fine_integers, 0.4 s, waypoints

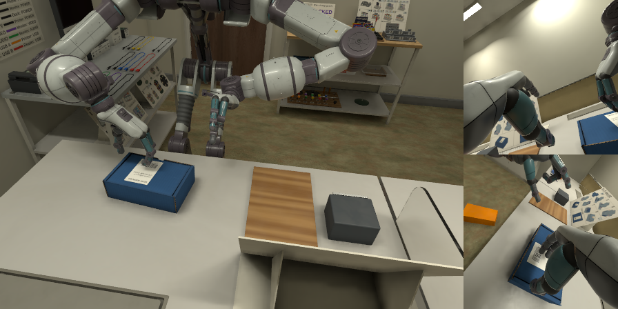R 669 -41 111, -2 -13 -99, 11 98 -13, 69, tips 21 14 153, 30 103 155, 6 103 155. L 610 201 185, 82 -7 -57, -57 -13 -81, 68, tips 21 3 153, 21 -118 155, 9 -54 93. Base. Camera 1353 363 681, -79 -11 -61, -16 99 3
66912,-4122,11136,-1748,-31188,2074,6903,2139,1358,15321,2959,10307,15479,573,10293,15531,61032,20115,18510,-17536,15964,-9847,6828,2129,254,15342,2137,-11783,15489,864,-5445,9274,0,0,0

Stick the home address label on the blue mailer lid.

65734,-4021,8135,-1729,-31135,2103,6846,2146,1368,15284,2963,10324,15467,588,10303,15469,61061,20106,18433,-17543,15964,-9834,6814,2132,213,15345,2143,-11800,15488,862,-5447,9268,-4,-9,-2
